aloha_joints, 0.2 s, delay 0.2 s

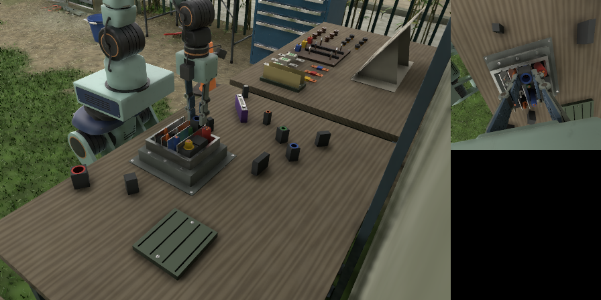R joints 0 2 -11 128 1 49 -99, 364 -67 139, 1 0 -100, 100 -6 1, 29. Torso joints 337. Base. Camera 852 -767 660, -39 70 -60, 85 52 5
[0.008, 0.042, -0.196, 2.234, 0.012, 0.858, -1.726, 0.21, 0.337, 0.000, 0.000, 0.000]

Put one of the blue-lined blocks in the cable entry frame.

[0.009, 0.047, -0.196, 2.237, 0.014, 0.849, -1.727, 0.32, 0.337, 0.000, 0.000, 0.000]
